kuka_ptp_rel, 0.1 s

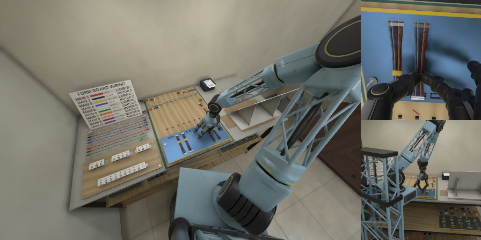R joints 35 39 50 133 -59 35 -57, 515 57 51, 0 -2 -100, -49 87 -1, 0, tips 0 -12 176, 30 95 176, 0 8 178, -30 97 176. Torso joints 487. Base. Head 7 54. Camera 13 212 827, 59 7 -81, 12 -99 0

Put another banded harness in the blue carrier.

PTP_REL {A1 -0.21, A2 0.22, A3 -0.20, A4 -0.21, A5 -0.14, A6 0.01, A7 0.07}
